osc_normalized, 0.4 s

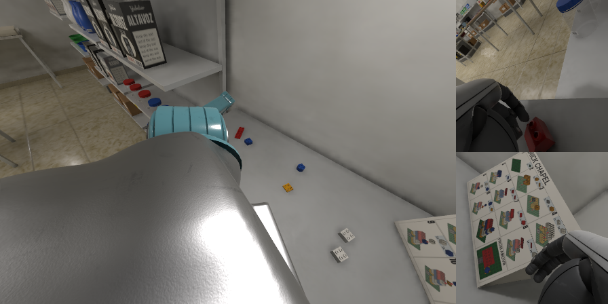R 469 -300 237, 0 0 -100, 96 29 0, 51, tips 15 14 124, 21 80 125, 4 79 125. L 118 755 8, 0 0 -100, 98 -18 0, 28, tips 16 -17 106, 16 -76 107, 6 -43 75. Base. Head 78 49. Camera 91 77 583, 14 65 -75, 98 -21 0

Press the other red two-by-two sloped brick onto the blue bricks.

[0.000, 0.000, 0.000, 0.000, 0.000, 0.000, -0.07, 0.000, 0.000, 0.000, 0.000, 0.000, 0.000, 0.000, 0.000, 0.000, 0.000, 0.000, 0.000, 0.000, 0.000, 0.000, 0.73, 0.007, -0.072, 0.001, 0.006, 0.069, 0.007, 0.000, 0.000, 0.000, 0.000, 0.000, 0.000, 0.000, 0.000]
